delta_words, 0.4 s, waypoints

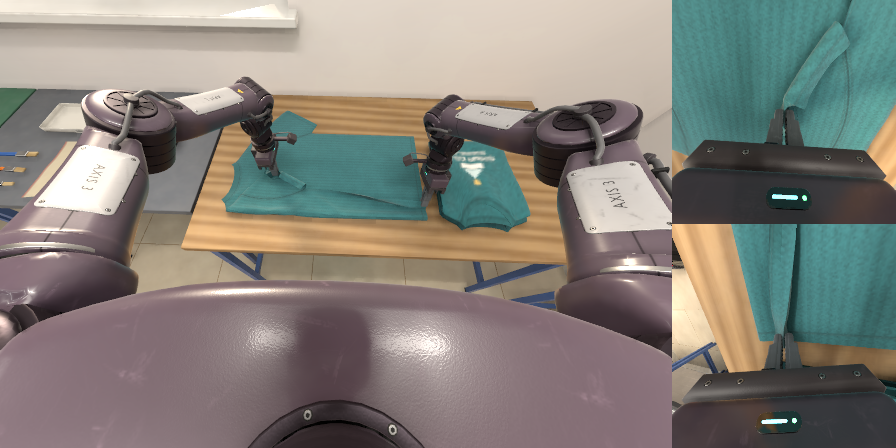R 291 634 387, -1 94 -34, 4 34 94, 4. L -216 632 513, 0 100 0, -4 0 -100, 4. Base. Camera 665, 0 90 43, 100 0 0

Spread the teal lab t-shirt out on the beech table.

R near 2 tipaway 0 close 4 L near 2 close 4 B500500500
